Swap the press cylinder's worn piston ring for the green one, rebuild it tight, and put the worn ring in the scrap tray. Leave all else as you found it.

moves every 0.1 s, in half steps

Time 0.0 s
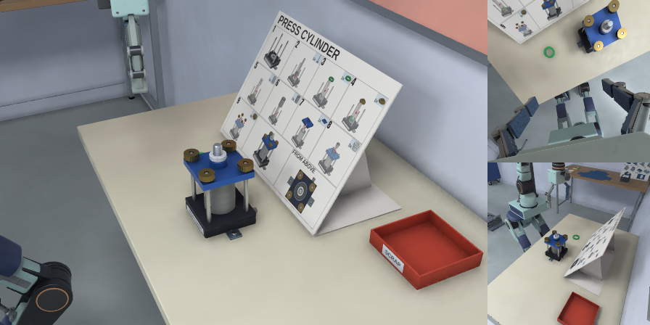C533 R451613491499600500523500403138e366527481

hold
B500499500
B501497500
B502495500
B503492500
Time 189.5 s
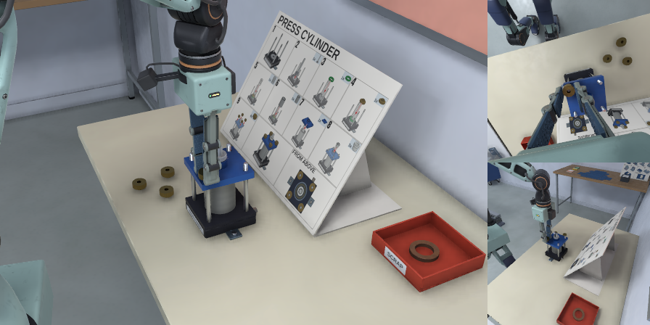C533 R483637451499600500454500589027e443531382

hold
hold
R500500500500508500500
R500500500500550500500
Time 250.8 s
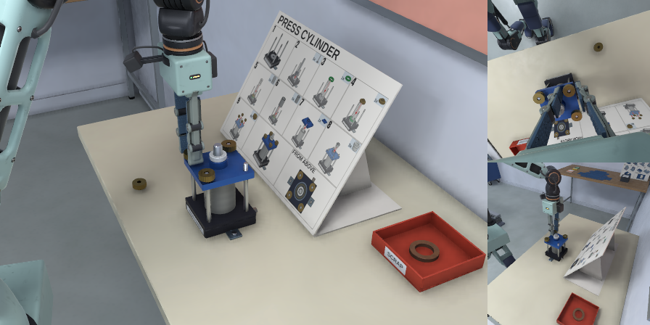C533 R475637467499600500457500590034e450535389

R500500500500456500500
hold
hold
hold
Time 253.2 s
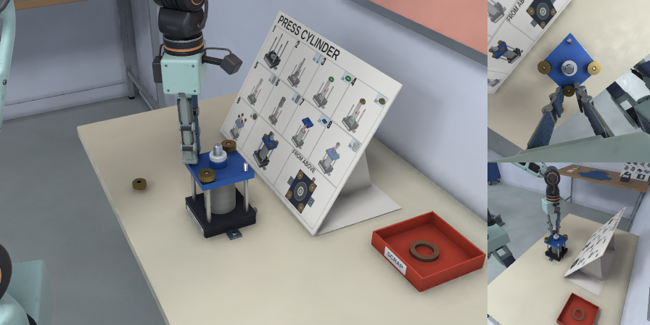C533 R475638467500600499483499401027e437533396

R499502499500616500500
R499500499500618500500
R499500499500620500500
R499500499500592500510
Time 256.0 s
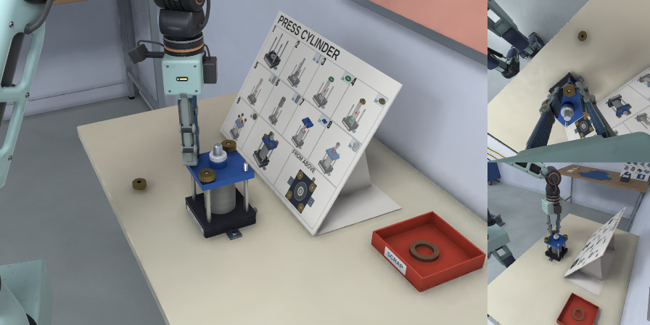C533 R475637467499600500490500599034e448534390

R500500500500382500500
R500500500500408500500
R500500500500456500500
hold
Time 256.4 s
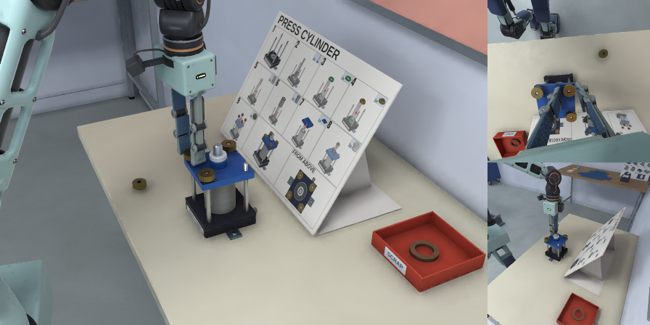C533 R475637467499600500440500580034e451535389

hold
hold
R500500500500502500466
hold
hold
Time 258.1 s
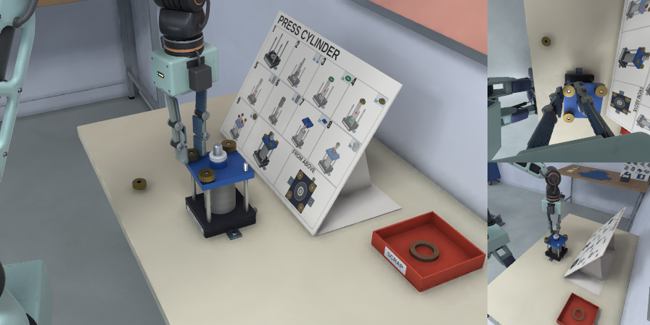C533 R475638468499600500582501557027e444534392

R500500497499618499500
R500500497499618499500
R499500496500618500500
R499500496500620500500
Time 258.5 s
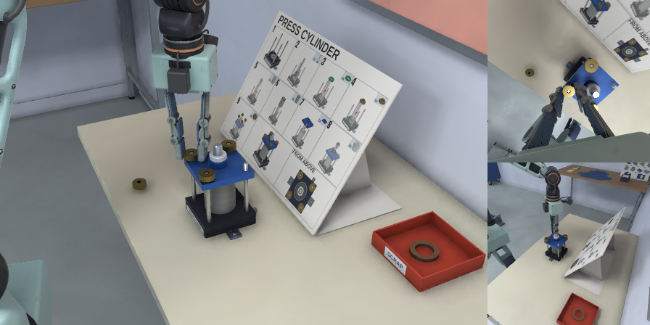C533 R475638468499600500596501472027e441533394

R499500496499618501500
R499500496499616501500
R499500496499618501500
R499500496499618501500
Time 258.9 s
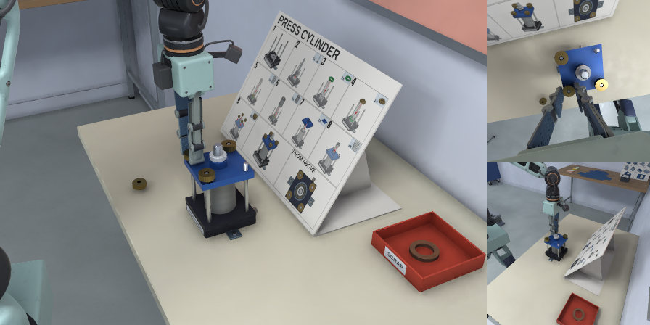C533 R476638467500600500539500408027e438533395

R497500497500618500500
R497500497500618500500
R497500497500618500500
R499500499500618500500
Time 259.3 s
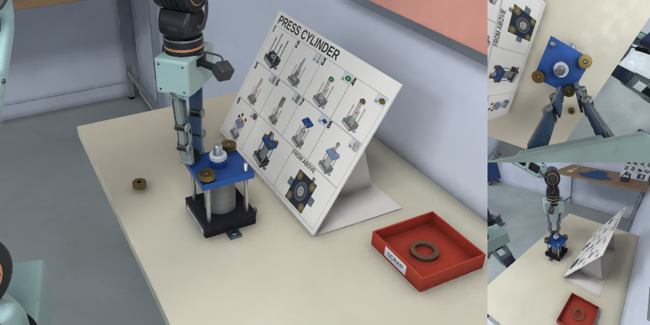C533 R476638467500600499452499412027e436533397

R499500499500618500500
R499500499500618500500
R499500499500620500500
R499500499500594500500
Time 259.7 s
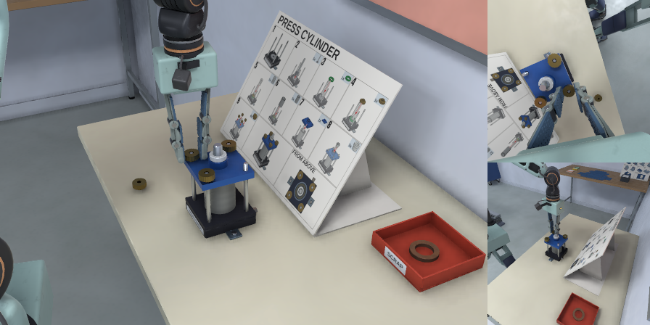C533 R475638467499600499402499481027e434533398

R500500500500548500500
hold
hold
R499500501500502500510
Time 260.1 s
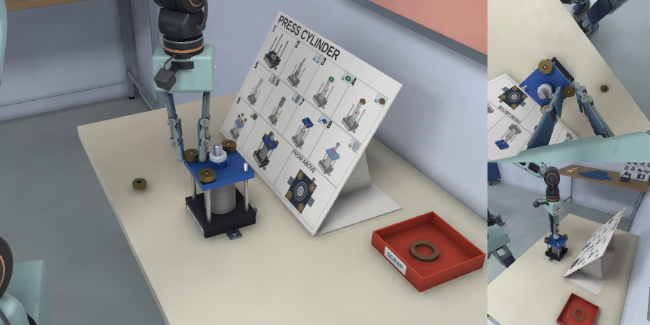C533 R475638467499600499400499501026e433533399

hold
hold
hold
R501498499500496500500
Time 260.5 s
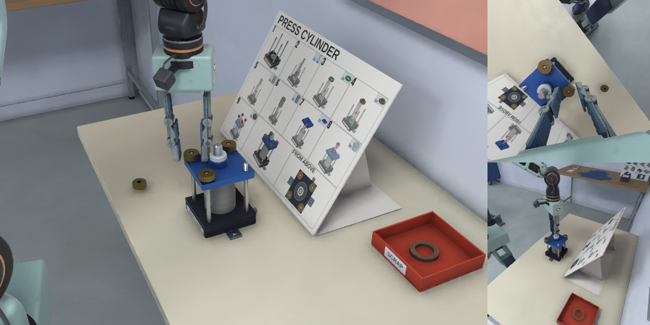C533 R475638467499600499400499502037e433533399

R501486499500482500500
R500472500500462500500
R500464500500438500500
R499466501500418500500
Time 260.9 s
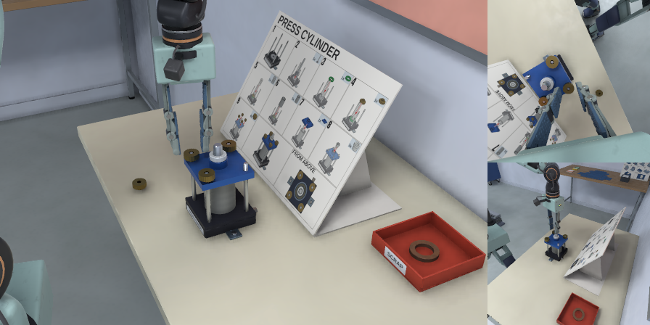C533 R475633467500600499403499474037e433532397

R486476509500410500500
R476486516500408500500
R469496520500408500500
R468502522499408501500
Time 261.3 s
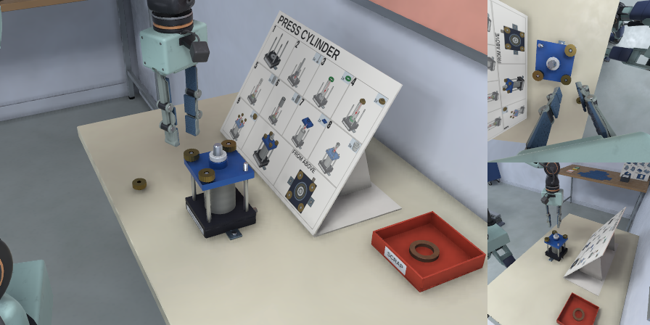C533 R471629470500600499442499418037e433532395

R466506523499410501500
R466510523500410500500
R468512522500408500500
R468516522500410500500
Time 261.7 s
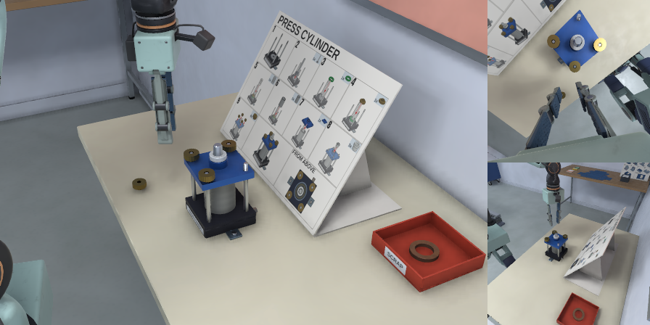C533 R464631474500600499499499400037e434532397

R468518522500408500500
R469520520500408500500
R472522520500410503500
R473524519499408501500
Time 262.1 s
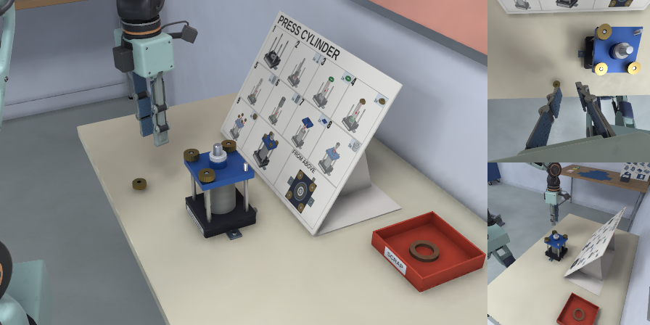C533 R457635479500600499570499428037e436534400

R473526519500408500500
R473528516500410500500
R478530515501410501500
R479532513501410501500
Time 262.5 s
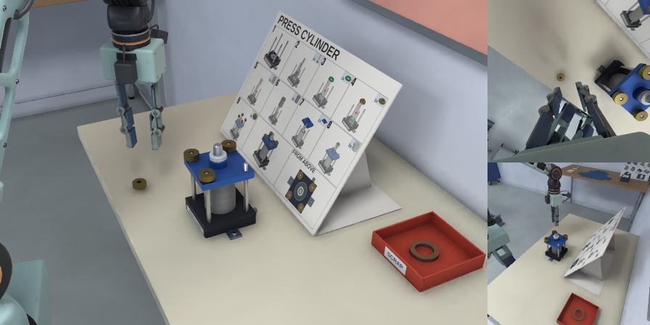C533 R451642483500600499599500490037e439536403

R482534513500410500500
R485536510500410500500
R487538510500408500500
R490538507500410500500
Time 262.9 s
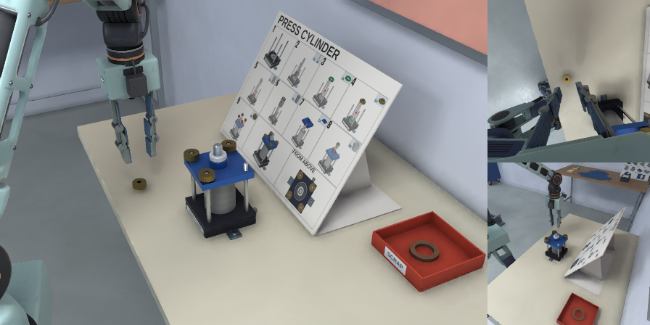C533 R448649485500600499583501556037e444539407

R490540507500412500500
R493540504500418500500
R496536501500448500500
R499530501
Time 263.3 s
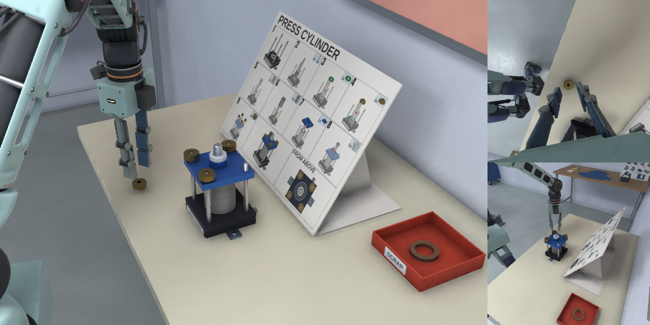C533 R446657486500600499542501591037e449543411

R500518500
R500506500
hold
hold
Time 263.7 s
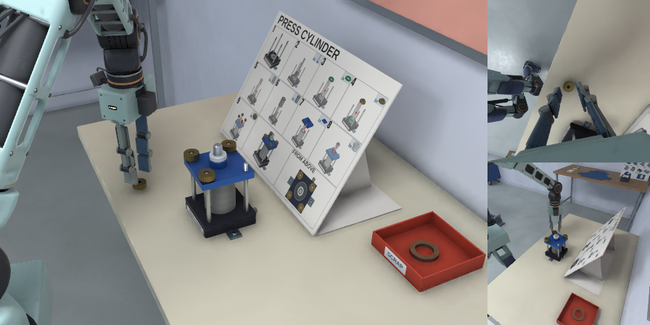C533 R446660486500600499540501592037e450544411

R500510500
R499520499500498500500
R499524499
R500520500
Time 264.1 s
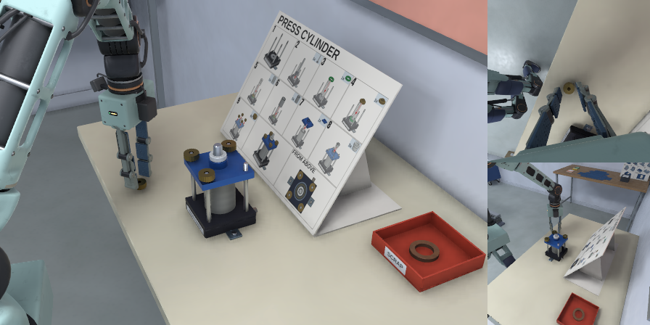C533 R446663486500600499539501592037e451545413

R500518500
R500514500
hold
hold
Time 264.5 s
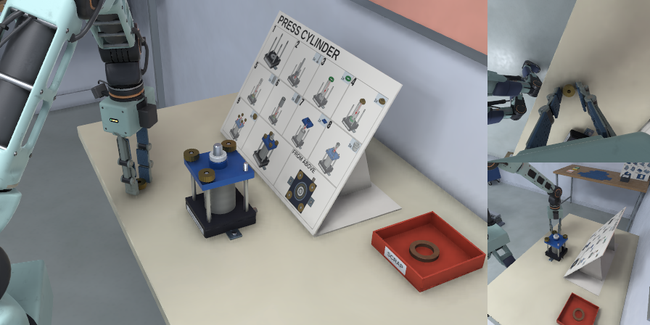C533 R446666486500600499539501592037e451546414

R500500500501500501463
hold
hold
hold
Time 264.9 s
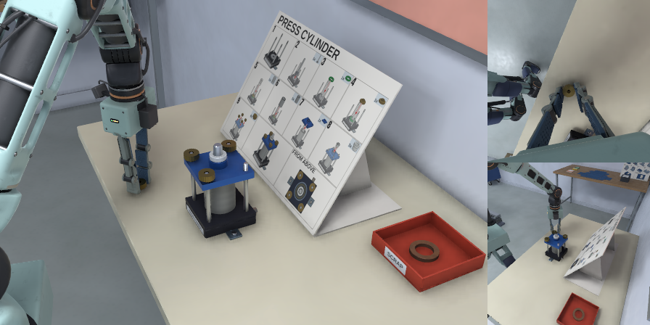C533 R446666486499600500539501592027e451546414

hold
hold
R500496500
R500482500500496500500
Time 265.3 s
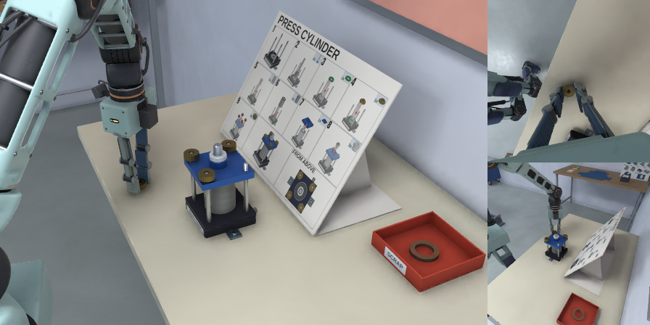C533 R446666486499600500539501592027e451546414

R503464500500488500500
R506438497500480500500
R510418493499476501500
R521406487499474501500
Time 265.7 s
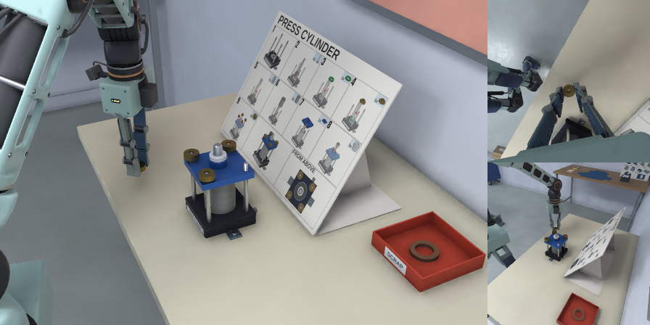C533 R447653485499600500527500596026e450542408

R536404482500474500500
R549410475499474499500
R559418468497472500500
R569430463499472501500
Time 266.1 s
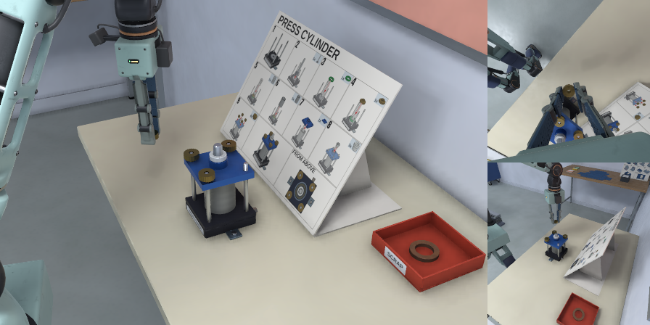C533 R457634480499600500506500600026e448537397

R576440459499474501500
R583450457500474500500
R585462455500474500500
R591472452499474499500
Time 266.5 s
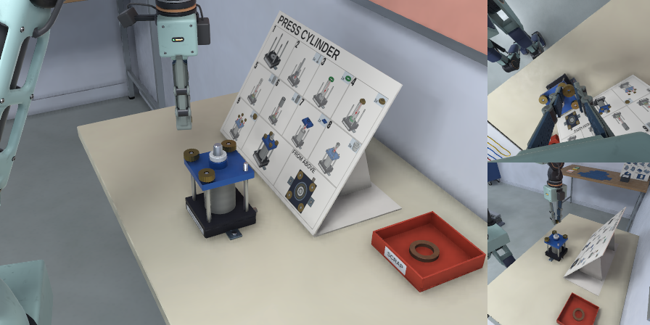C533 R475622471498600500486499599026e450535389

R591486452499472499500
R588506455499472499500
R583524457500474500500
R560540469500474500500
